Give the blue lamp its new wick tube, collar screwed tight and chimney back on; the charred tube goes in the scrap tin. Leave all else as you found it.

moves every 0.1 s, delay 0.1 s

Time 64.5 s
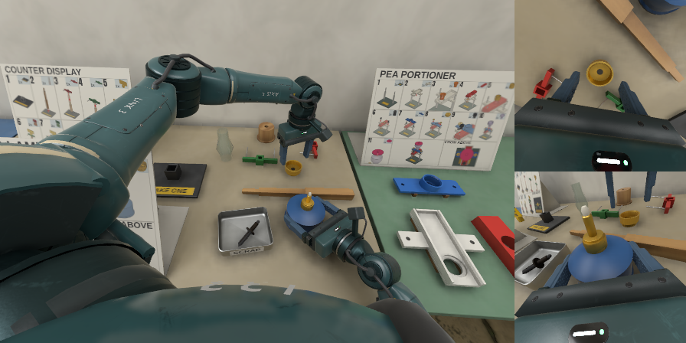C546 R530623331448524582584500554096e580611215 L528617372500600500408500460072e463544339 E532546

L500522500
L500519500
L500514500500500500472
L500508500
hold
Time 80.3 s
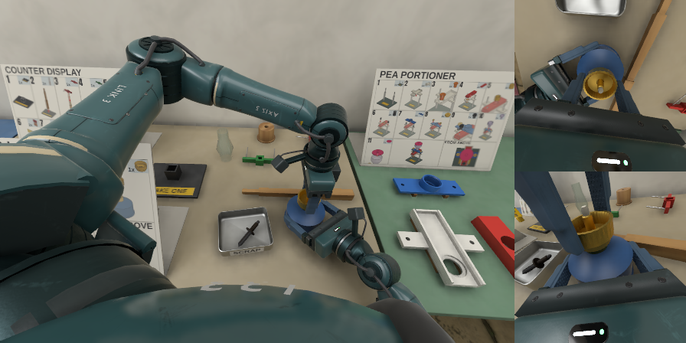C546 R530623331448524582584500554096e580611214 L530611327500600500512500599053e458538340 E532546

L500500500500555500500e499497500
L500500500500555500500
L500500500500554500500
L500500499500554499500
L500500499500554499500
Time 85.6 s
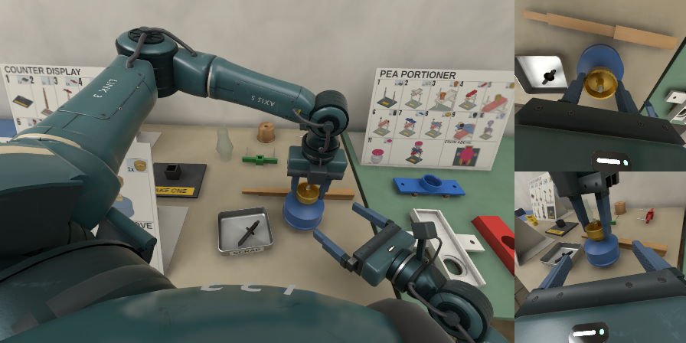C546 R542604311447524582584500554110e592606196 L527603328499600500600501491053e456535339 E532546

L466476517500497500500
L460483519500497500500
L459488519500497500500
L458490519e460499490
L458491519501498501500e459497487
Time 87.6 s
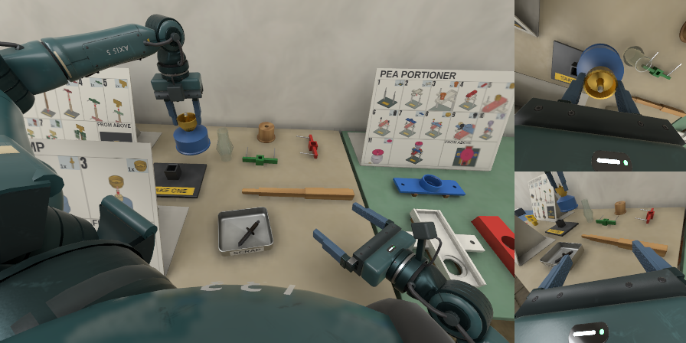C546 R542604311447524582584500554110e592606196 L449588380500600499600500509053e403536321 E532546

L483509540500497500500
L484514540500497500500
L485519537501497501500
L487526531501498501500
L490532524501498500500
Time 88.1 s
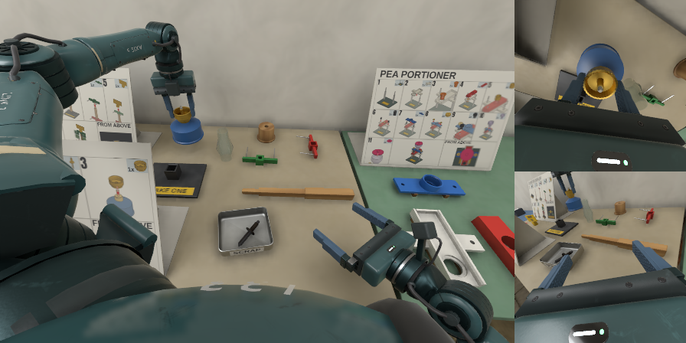C546 R542604311447524582584500554110e592606196 L439596401500600500599500515053e415537329 E532546

L494531514
L498526506
L501517501
L502510500
hold
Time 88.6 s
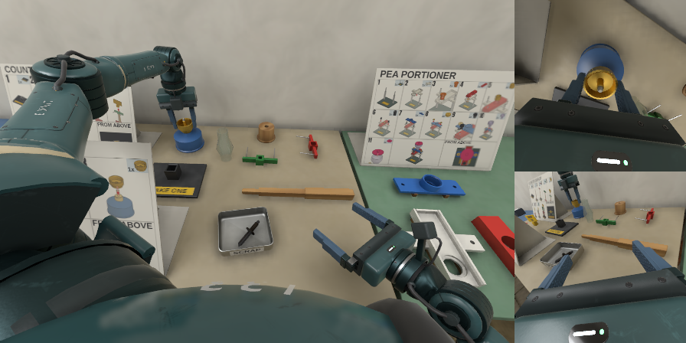C546 R542604311447524582584500554110e592606196 L437610406500600500599500516053e423543333 E532546

hold
L500500499
L500501500
L500498500
hold
hold
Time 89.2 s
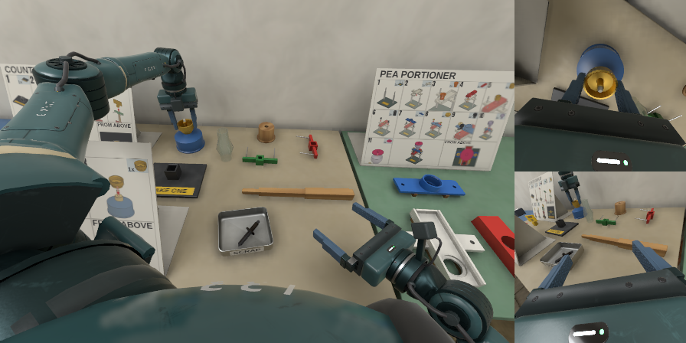C546 R542604311447524582584500554110e592606196 L437610407500600500599500516053e424543334 E532546

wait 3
L500500500500500500519
hold
L500500499
hold
hold
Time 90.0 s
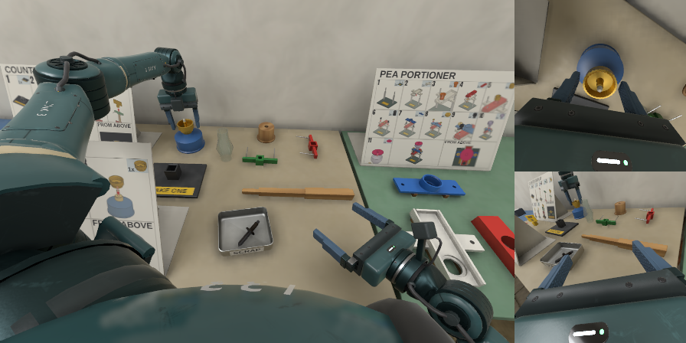C546 R542604311447524582584500554110e592606196 L437610407500600500599500516072e424543334 E532546

L500499500
L500497500
L500493500
L500488500500500500486
L501482500
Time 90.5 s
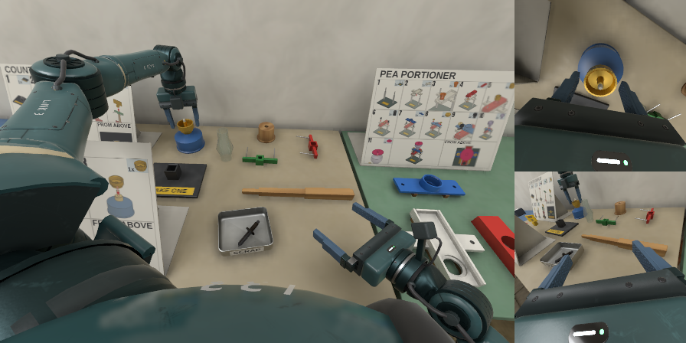C546 R542604311447524582584500554110e592606196 L437608406500600500599500516072e423543334 E532546

L504477498
L512477493
L522478487
L532480482
L539483480
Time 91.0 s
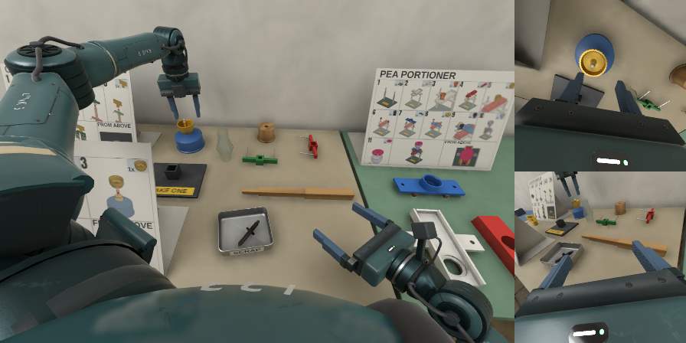C546 R542604311447524582584500554110e592606196 L444596402500600500599500516058e420538332 E532546

L543491478499500500500
L544498479
L542502480
L536503482
L525502487e507495503
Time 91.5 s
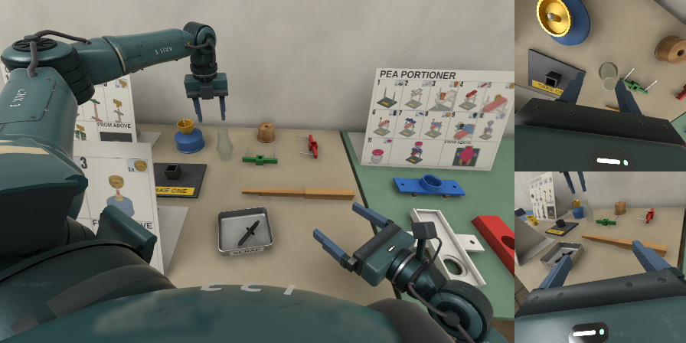C546 R542604311447524582584500554110e592606196 L466594391499600500599501516058e420536332 E532546

L515501493e504496501
L507500497
hold
hold
L500506501
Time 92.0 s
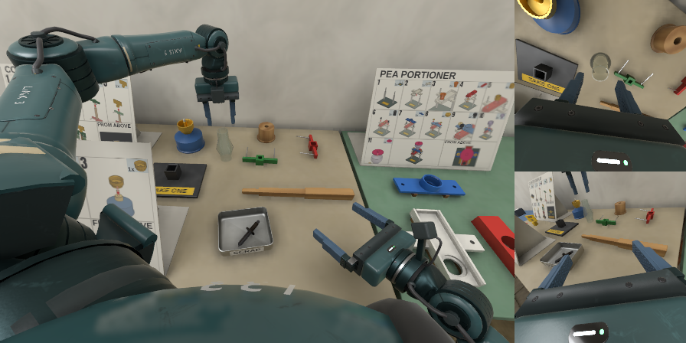C546 R542604311447524582584500554110e592606196 L472594388499600500599501516058e422535333 E532546

L500513501
L500520501
L500523501
L499521500
L499515500501500500473
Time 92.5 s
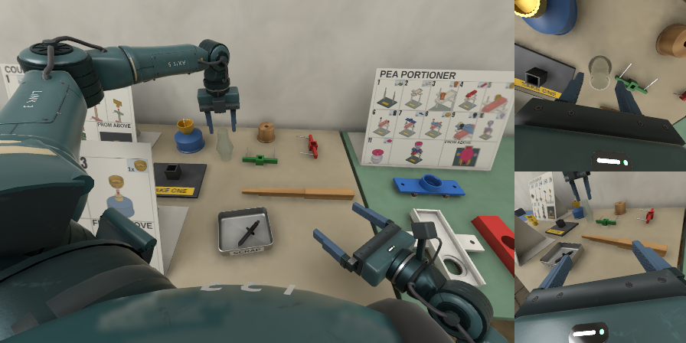C546 R542604311447524582584500554110e592606196 L472603389499600499599501516058e423538334 E532546

L500508500
L500504500
hold
hold
hold
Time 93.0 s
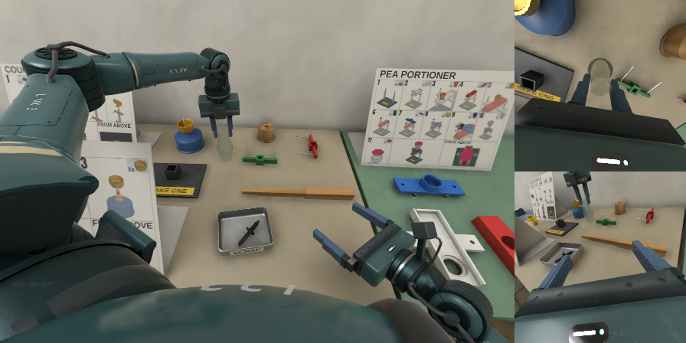C546 R542604311447524582584500554110e592606196 L472606389499600500599501516035e423539334 E532546

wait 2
L500492500
L500484500
L500477500
L499472501
L494470504
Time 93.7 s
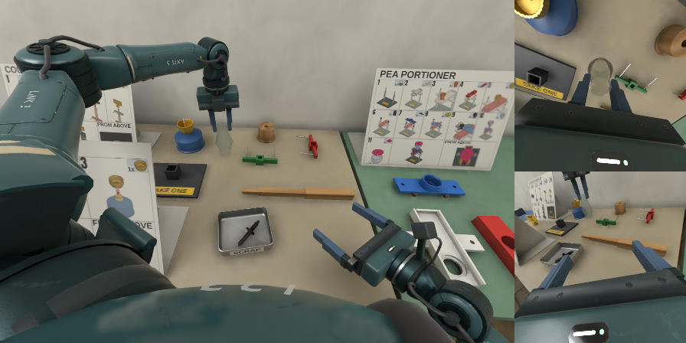C546 R542604311447524582584500554110e592606196 L472599389499600500599500516035e423538333 E532546

L485469508
L473469513
L464469518
L458472522
L456475523
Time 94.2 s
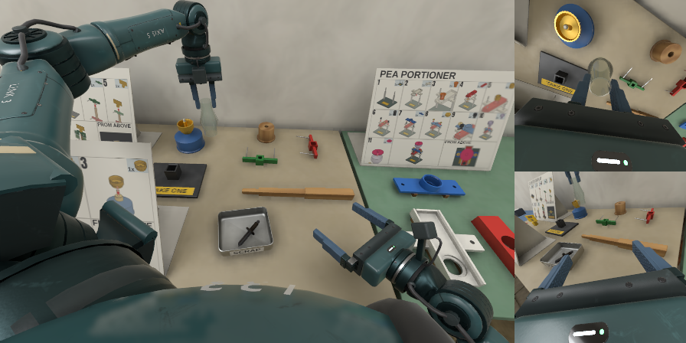C546 R542604311447524582584500554110e592606196 L459582395500600500599500516035e420533332 E532546

L457481523
L459488521
L469496516
L480500510500500501500
L491501505
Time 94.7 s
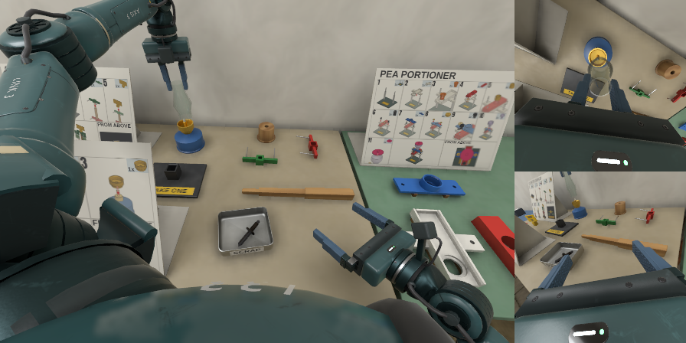C546 R542604311447524582584500554110e592606196 L439575406500600500599500516035e423531333 E532546

L498501502
L500501501500500500500
L500500500
L500500500
L500502500
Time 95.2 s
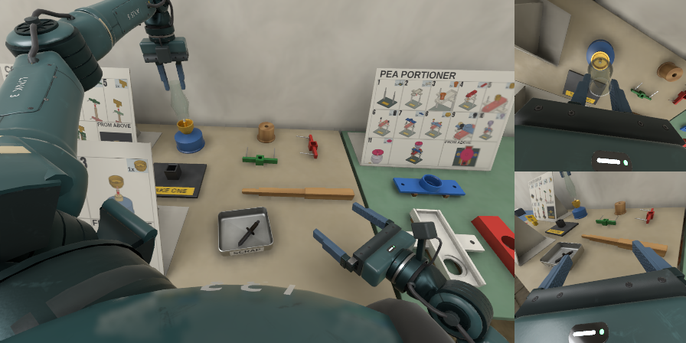C546 R542604311447524582584500554110e592606196 L437576407500600500599500516035e425531334 E532546

L500506501
L500510501
L500514500
L500517500
L499518500
